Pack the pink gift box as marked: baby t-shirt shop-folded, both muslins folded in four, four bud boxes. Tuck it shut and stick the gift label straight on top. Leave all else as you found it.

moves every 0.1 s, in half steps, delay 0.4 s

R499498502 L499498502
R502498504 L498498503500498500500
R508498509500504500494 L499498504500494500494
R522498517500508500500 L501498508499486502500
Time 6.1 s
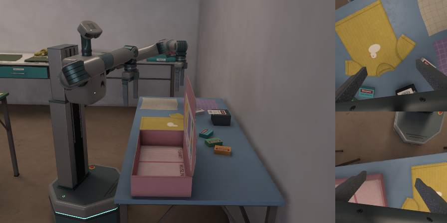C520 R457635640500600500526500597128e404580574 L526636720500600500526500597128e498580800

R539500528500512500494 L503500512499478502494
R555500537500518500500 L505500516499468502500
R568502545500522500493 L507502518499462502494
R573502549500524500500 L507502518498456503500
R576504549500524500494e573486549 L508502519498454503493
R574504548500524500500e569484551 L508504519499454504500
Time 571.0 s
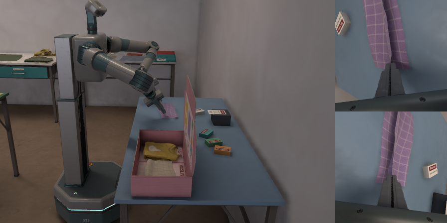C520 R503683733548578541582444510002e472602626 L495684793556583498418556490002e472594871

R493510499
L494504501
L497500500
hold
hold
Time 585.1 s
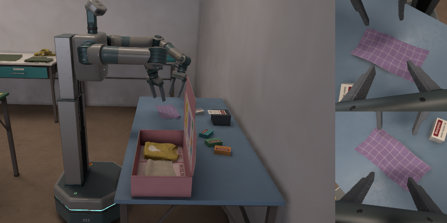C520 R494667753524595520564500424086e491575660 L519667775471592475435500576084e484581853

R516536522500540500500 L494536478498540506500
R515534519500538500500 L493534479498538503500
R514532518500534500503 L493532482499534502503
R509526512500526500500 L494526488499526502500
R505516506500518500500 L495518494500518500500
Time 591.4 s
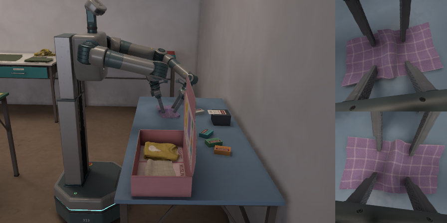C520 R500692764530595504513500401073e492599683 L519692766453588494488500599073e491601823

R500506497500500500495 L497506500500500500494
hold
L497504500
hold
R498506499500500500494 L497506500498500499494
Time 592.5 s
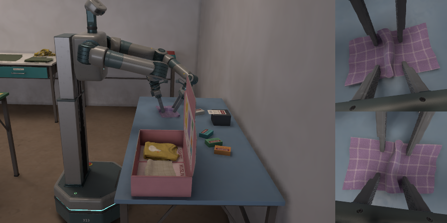C520 R500692764529596504513500401057e492599683 L519692766453588494488500599057e491601822

hold
R497506498500500500494 L497504500498500499495
hold
L497506500
hold
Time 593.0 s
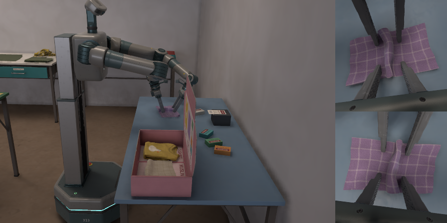C520 R500692764529595504513500401051e492599683 L519692766453588494488500599051e491601822

R498506499499500502494 L497506500500500500493
L497504500
hold
hold
R498506499500500500495 L497506500500500500495
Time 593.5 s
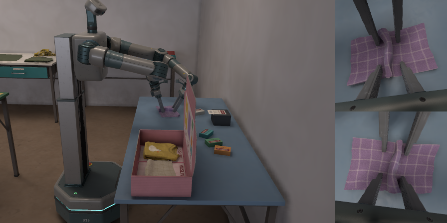C520 R500692764530595504513500401040e492599683 L519692766453588494488500599040e491601823

hold
hold
L497504500
R498506496500500500493 L497504500498500499493
L497506500
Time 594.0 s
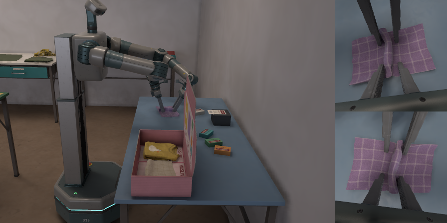C520 R500692764529596504513500401036e492599683 L519692766453588494488500599036e491601822

hold
hold
R498506499499502502495 L497504500500500500495
hold
hold
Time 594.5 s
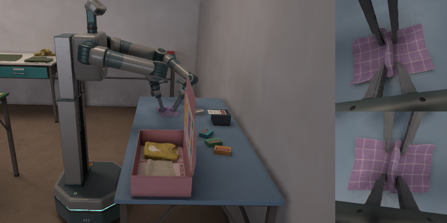C520 R500692764530595504513500401029e492599683 L519692766453588494488501599029e490601823

L497506500
R498506499500500500493 L497506500501500498493
hold
hold
L498504499
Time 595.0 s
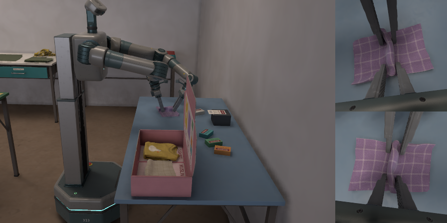C520 R500692764529596503512500401025e492599683 L519692766453588494488500599025e490601823

R497506498500500500494 L497504500500500500494
hold
L499506502
hold
R497506498499500502495 L499506502500498500494
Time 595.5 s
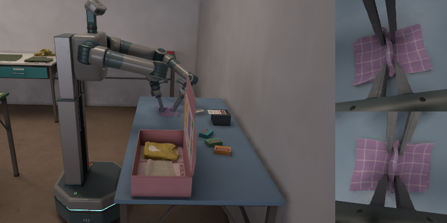C520 R500692764529596504512500401014e492599683 L519692766453588494488500599014e491601822

hold
L498504503
L498504503501500498500
R498508499502500501495 L498506503
R498506499502500501495
hold
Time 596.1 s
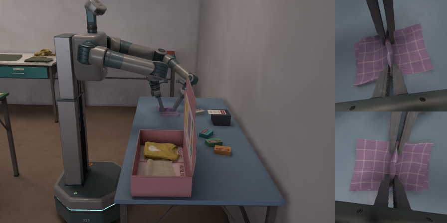C520 R500692764530595504513500401009e492599683 L519692766453588494487500599009e491602822

hold
hold
L499504502
hold
hold
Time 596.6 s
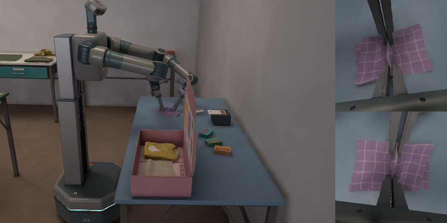C520 R500692764529595504513501401003e492599682 L518692766453588494488500599008e491601822

hold
hold
L500506503
hold
hold
L499504502
hold
R496508499
hold
R496506499 L500506503
hold
hold
L500504503
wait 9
L500506503
hold
R496508499
L499504502
R496506499
hold
hold
L500506503
hold
L500504503
hold
hold
hold
hold
hold
hold
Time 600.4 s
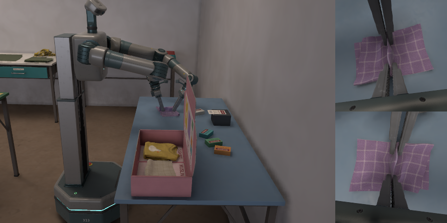C520 R500692764530595504513500401003e492599682 L518692766453588494488500599008e491602822

L500506503
hold
R496508499
L499504502
R496506499
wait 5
R496504499
hold
hold
hold
hold
R496502499 L500500503
R496500499 L500498503
R496498499 L500496503
hold
R494498498
hold
hold
hold
hold
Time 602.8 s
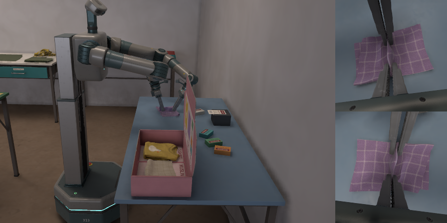C520 R500692764529595504513501401003e492599682 L518691766452588494488500599008e491601823

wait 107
L499498502500500497508
hold
hold
hold
L502496501500500500484
hold
hold
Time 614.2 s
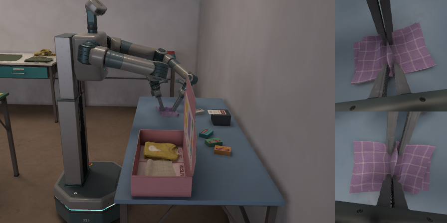C520 R500692764529595504513501401003e492599682 L518691766453588494488500599016e490601823

L500498500
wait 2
R497496498 L500494500
R497492498499500502500 L500490500501498498500
R497482498 L500480500
R497472498 L500472500
R498464499 L499462502
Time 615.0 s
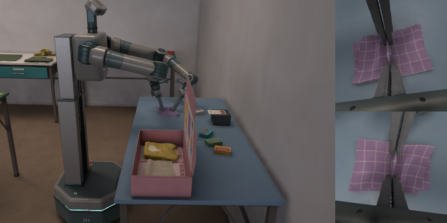C520 R500692764529595504513501401003e492599682 L518691766453588494488501599004e490601823

R498458499499500502500 L499456502501500498500
R498454499 L499454502
R497452500 L498452499
R497454500 L498454499
R496454499e504466498 L498452499
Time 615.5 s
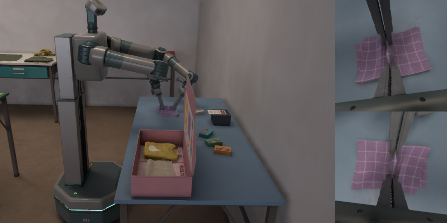C520 R500688764529596504513500401003e493597682 L518688766453588494487500599003e491599825

R498454499 L497452500
R498452499 L497452500
R498454499 L498454499
R497454498 L498452499
R497454498 L498452499
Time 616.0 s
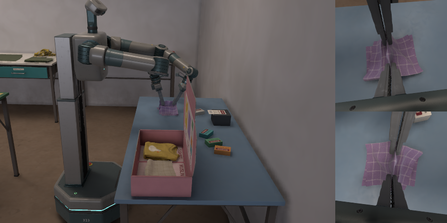C520 R500679764528596503513500401003e494591681 L518679766454588494487500599003e491593827

R497452500 L497452500
R497454500 L497452500
R497454500 L497454500
R497458500 L498458499
R497462500 L498462499e501474496
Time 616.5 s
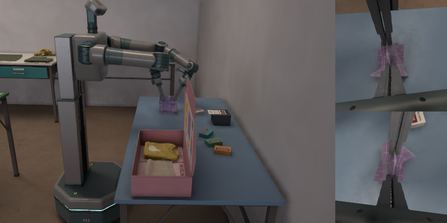C520 R500670764528596503513500401003e494584680 L518669766454588494487500599003e491588829

R496472499 L498470499e501482496
R498478499 L498478499e500488497
Re498490499 Le499498494
hold
hold
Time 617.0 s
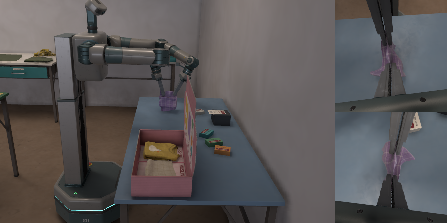C520 R500661764528596503513500401003e494579680 L518661766453588494487500599003e492583830

R496500499
hold
hold
hold
hold
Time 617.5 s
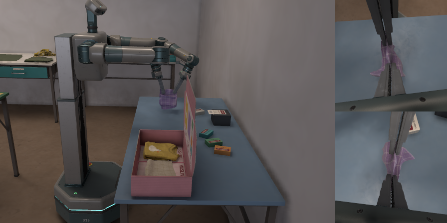C520 R501658764528596503513500401003e494576680 L518658766453588494487500599003e492581830

hold
hold
hold
hold
hold
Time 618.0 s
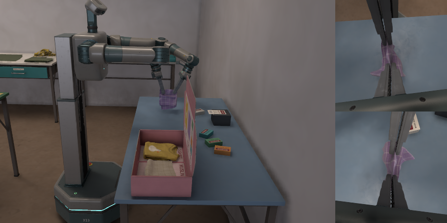C520 R500659764528596503513500401003e494576680 L518658766453588494487500599003e492581830

hold
hold
hold
hold
hold
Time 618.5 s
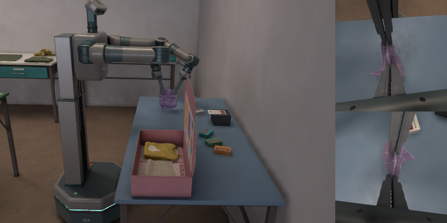C520 R500659764528596503513500401003e494576680 L518658766453588494487500599003e492581830

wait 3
R497496498500498500500 L497494500501496498500
R495492494500494500500 L496492499501492498500
R494488488500486500500 L494486495498486499500
R492482481500480500500 L491482493498480499500
R491478473500474500500 L487478490500472500500
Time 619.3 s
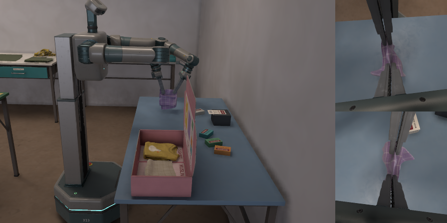C520 R500659764528596503513500401003e494576680 L518658766453588494487500599003e492581830

R489476469500468500500 L486474489500468500500
R489474466500466500500 L483474487500464500500
R487474465500464500500 L481472485500464500500
R487474465500464500500 L478474486500464500500
R487476465500464500500 L479474484500464500500
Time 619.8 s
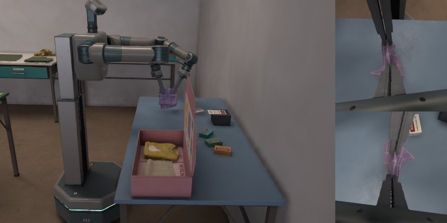C520 R500656761528596507525500403003e494574675 L517655765455589488475500597003e491580834

R488476463499464502500 L478474483500464500500
R488476463499464502500 L478474483500462500500
R487476462499464502500 L476474482499464502500e486482535
R487476462500464500500 L475476483499464502500e488478529
R487476462500464500500e476480443 L475476480499464502500e485478529
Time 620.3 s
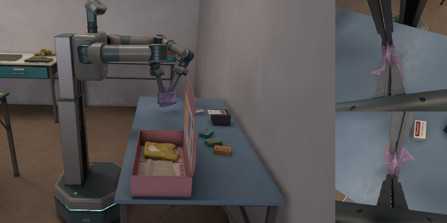C520 R498651753526596514549500413003e491570663 L513650762460589478451500587003e488577842

R488476463500464500500 L473476479500462500500e488478526
R488476463500464500500 L473476479500462500500e486480527
R488478463500464500500 L472476478500464500500
R487478462499464502500 L470478477500464500500
R487478462499464502500 L468478475500464500500
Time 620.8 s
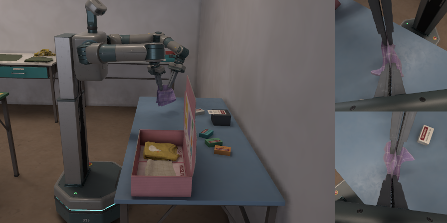C520 R496646746521596520569499428003e487567650 L509646758466588468430500572003e485572850

R487478462500464500500 L468478475500464500500
R487478462500464500500 L467478474500464500500
R487478462500464500500 L468478473500464500500
R487478462500464500500 L465478470500464500500
R487480462500464500500 L465478470500464500500
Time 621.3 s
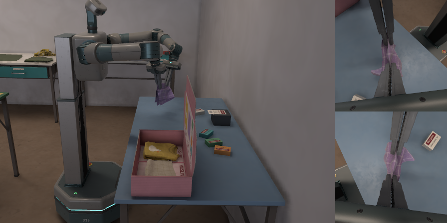C520 R494642738515596524586500448003e481564639 L503641753476589460414500551003e482567855

R485480463500464500500 L465478470500464500500
R485480463499464502500 L465478467500464500500
R485480463497466500500 L465480467500464500500e498450480
R486482466497468500500 L466482469500468500500e499450479
R488484470500470500500 L471484472500470500500e500454474
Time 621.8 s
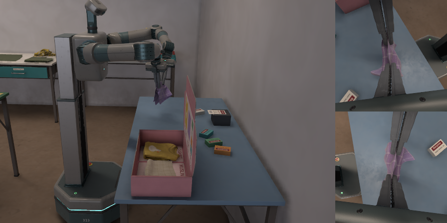C520 R491638730509596528596499472003e475563629 L497637747487589456404500527003e480560857

R490488477500478500500 L476486479500478500500e500468480
R494492485500484500500 L483490487500484500500e501478483
R495494494 Le501490493
hold
hold
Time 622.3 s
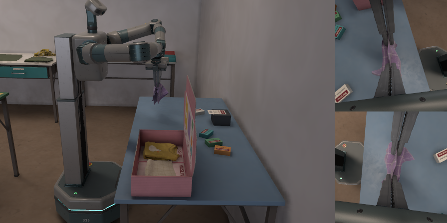C520 R489634723502596529600499495003e470563622 L490634741498589454400500504003e480550853

hold
hold
hold
hold
hold
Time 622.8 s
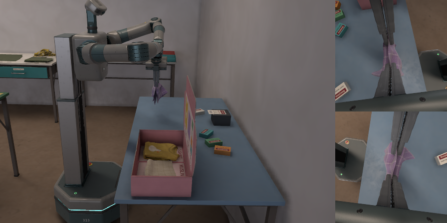C520 R489633722500596529600499500003e469563620 L489633740500589454400500499003e480546851

hold
hold
hold
hold
hold
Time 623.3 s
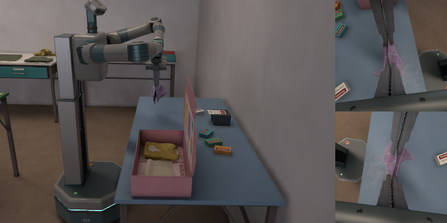C520 R489633722500596529600499500003e469563620 L489633740500589454400500499003e480546851

hold
hold
hold
hold
hold
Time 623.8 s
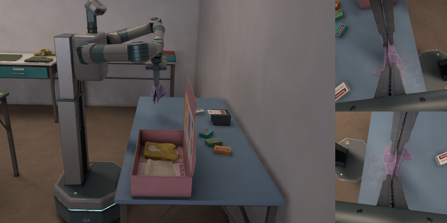C520 R489633722500596529600499500003e469563620 L489633740500589454400500499003e480546851

hold
hold
hold
B500498500
B499493500
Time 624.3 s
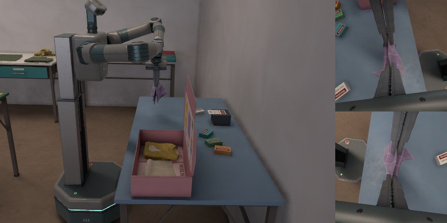C520 R489633722500596529600499500003e469563620 L489633740500589454400500499003e480546851

L497500500 B499486500
B498479500
B498472500
B497466499
B497460499
B497455500
B496450500
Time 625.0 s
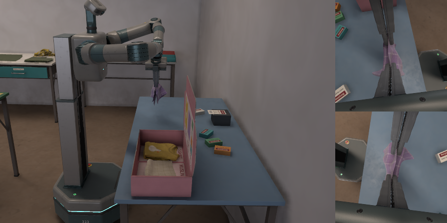C520 R488633717500596528600499500003e468563615 L489633735500589454400500499003e479547846

B495445499
B495441499
B495437499
B495434499
B494431499
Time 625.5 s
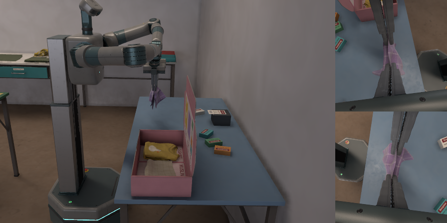C520 R487633694500596529600499500003e466563592 L487633712500589454400500499003e478547823

B494429500
B494428500
B494427499
B494426498
B494427499
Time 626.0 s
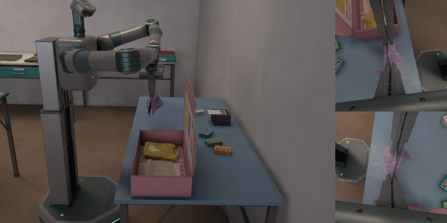C520 R484633659501596529600499500003e463563558 L484633677500589454400500500003e475547789

B495428500
B495430499
B494432499
B494435499
B495438500
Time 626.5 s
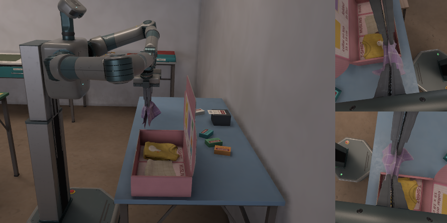C520 R480633619501596529600499500003e459563518 L481633637500589454400500500003e472547749

B496442499
B496446499
B496451499
B496457500
B497462500
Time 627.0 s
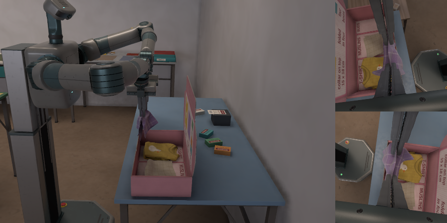C520 R477633583501596529600499499003e456563482 L477633601500589454400500500003e470547713

B497468500
B498475500
B499482499
B499488499
B499494500
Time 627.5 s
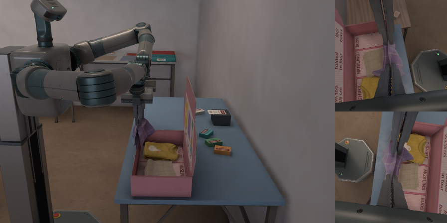C520 R475634557501596529600499499003e454563456 L475633575500589454400500500003e467547687

hold
hold
hold
hold
hold
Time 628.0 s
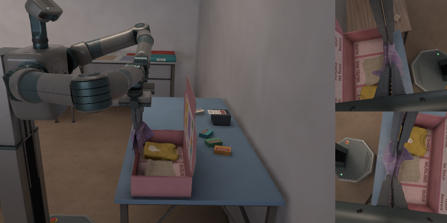C520 R474634548501596529600500499003e453563447 L475633566500589454400500500003e467547678

hold
hold
hold
hold
hold
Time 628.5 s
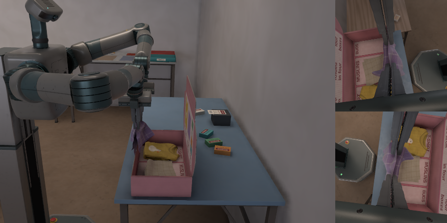C520 R474634548501596529600499499003e453563447 L475633566500589454400500500003e467547678

hold
hold
R503498502500500497500 L502498501
R510498503 L508498503500500497500
R522498504501498493500 L519498505499498492500
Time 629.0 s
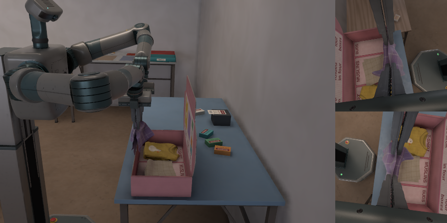C520 R474633548501596529600499499003e453563447 L475633566500589454400500500003e467547678

R534498506500498490500 L531500506500498487500
R542500507499498484500 L541500506499498484500
R551500509499498482500 L549500508499498482500
R557502508502496478500 L555500507499498479500
R559502508502496478500 L558502507500498477500e500498500
